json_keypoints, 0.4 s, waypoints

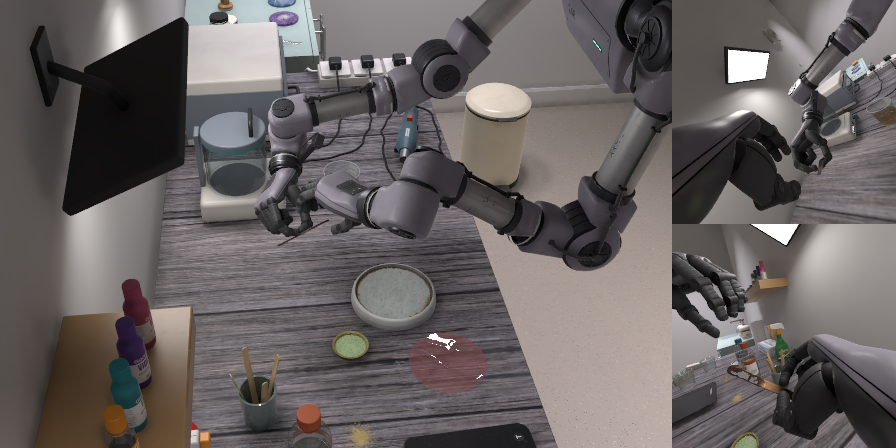R 567 40 194, -38 69 -61, 75 62 24, 0, tips 16 34 109, 21 54 109, 5 45 64, -12 42 57, -28 40 52. L 519 115 302, 36 -33 -87, -46 75 -48, 36, tips 15 -22 124, 23 -73 125, 5 -72 125, -13 -73 122, -34 -74 109. Base. Camera 605 1150 1154, -7 -76 -64, -99 10 -1
{"right": {"points": [613.1, -42.6, 267.9, 559.8, 34.2, 192.0, 574.7, 46.6, 196.8], "thumb": [15.5, 34.4, 108.8], "index": [21.5, 54.1, 109.4], "middle": [5.0, 44.6, 63.8], "ring": [-11.7, 42.3, 57.2], "little": [-27.6, 39.6, 52.3]}, "left": {"points": [475.6, 155.5, 406.6, 505.8, 136.2, 288.7, 531.7, 94.6, 315.3], "thumb": [15.3, -21.6, 124.1], "index": [22.8, -72.5, 125.3], "middle": [5.0, -72.3, 124.9], "ring": [-13.1, -73.0, 121.7], "little": [-33.6, -73.6, 109.3]}, "base": [0.0, 0.0, 0.000]}

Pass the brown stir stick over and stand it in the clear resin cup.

{"right": {"points": [621.6, -28.4, 273.7, 568.7, 59.1, 210.1, 585.0, 69.9, 214.5], "thumb": [16.5, 38.7, 106.9], "index": [21.5, 50.1, 106.9], "middle": [5.0, 44.7, 63.9], "ring": [-11.6, 42.4, 57.1], "little": [-27.4, 39.7, 52.2]}, "left": {"points": [467.6, 133.1, 403.3, 501.0, 109.8, 287.1, 522.3, 66.6, 315.2], "thumb": [15.3, -21.1, 125.0], "index": [22.7, -72.8, 125.3], "middle": [5.0, -72.4, 125.0], "ring": [-13.6, -73.3, 121.7], "little": [-34.0, -73.4, 109.3]}}
